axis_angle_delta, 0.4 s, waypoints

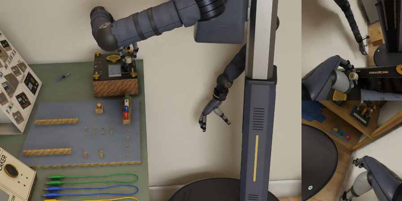R 70 -264 533, -33 -3 -94, 94 7 -33, 96, tips 15 -12 123, 21 106 124, 4 106 125, -13 107 122, -28 104 102. L 418 -79 920, 0 0 -100, 72 70 0, 19, tips 14 -30 124, 24 -63 125, 6 -64 125, -10 -42 56, -22 -42 51. Base. Camera -102 1770 1658, 20 -88 -44, -98 -21 -4

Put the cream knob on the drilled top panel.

right position: 0.0 0.0 0.0; thumb: 0.0 0.0 0.0; index: 0.0 0.0 0.0; ring: 0.0 0.0 0.0
left position: 0.0 0.1 -1.4; gripper: 0.4; thumb: 0.5 -2.9 -1.2; index: -0.3 1.6 -0.6; middle: -0.1 1.4 -0.6; ring: -0.1 0.1 0.1; little: 0.0 0.0 0.0
base: 0.0 0.0 0.0
